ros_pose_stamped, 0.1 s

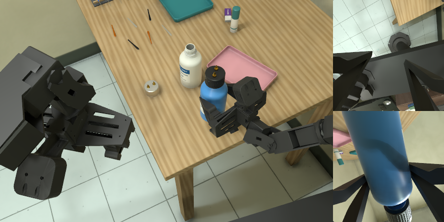R 458 -76 151, 91 34 -23, -34 94 2, 61. L 295 187 323, -3 -2 -100, -49 -87 3, 62. Camera 58 99 772, 53 -7 -85, -27 -96 -8
right_pose: {position: {x: 0.4576, y: -0.0760, z: 0.1511}, orientation: {x: -0.131, y: 0.772, z: 0.116, w: 0.611}}
right_gripper: {position: 0.0614}
left_pose: {position: {x: 0.2950, y: 0.1870, z: 0.3229}, orientation: {x: 0.967, y: -0.256, z: -0.013, w: 0.014}}
left_gripper: {position: 0.0617}

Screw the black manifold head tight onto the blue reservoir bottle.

right_pose: {position: {x: 0.4877, y: -0.1094, z: 0.1496}, orientation: {x: -0.113, y: 0.771, z: 0.105, w: 0.618}}
right_gripper: {position: 0.0558}
left_pose: {position: {x: 0.2945, y: 0.1876, z: 0.3224}, orientation: {x: 0.967, y: -0.256, z: -0.014, w: 0.014}}
